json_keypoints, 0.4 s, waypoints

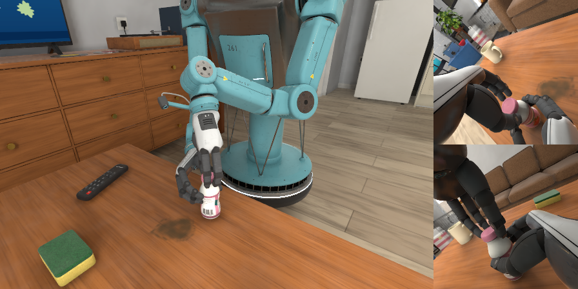R 609 177 503, 20 92 -34, 98 -21 0, 36, tips 16 22 124, 21 74 125, 4 72 125. L 613 179 549, 0 -1 -100, -55 -83 1, 38, tips 17 -20 124, 23 -73 125, 6 -74 125. Camera 941 481 837, -69 -58 -43, -63 78 -3
{"right": {"points": [585.7, 66.2, 543.6, 581.6, 182.5, 503.0, 636.7, 170.9, 503.2], "thumb": [15.8, 21.8, 123.9], "index": [20.5, 74.0, 125.2], "middle": [3.9, 72.2, 124.8]}, "left": {"points": [613.4, 180.1, 669.4, 597.0, 154.9, 549.6, 629.3, 203.5, 549.2], "thumb": [17.2, -19.9, 123.9], "index": [23.2, -72.7, 125.4], "middle": [5.5, -73.9, 125.1]}}

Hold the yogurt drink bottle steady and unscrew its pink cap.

{"right": {"points": [585.6, 65.7, 541.2, 587.9, 180.2, 499.6, 629.3, 171.4, 499.3], "thumb": [18.6, 60.3, 108.9], "index": [20.1, 45.7, 115.8], "middle": [4.4, 56.6, 119.3]}, "left": {"points": [613.6, 179.0, 668.8, 583.8, 175.7, 548.9, 642.1, 182.5, 548.6], "thumb": [15.5, -20.2, 123.7], "index": [24.2, -73.0, 125.4], "middle": [5.8, -73.2, 124.9]}}
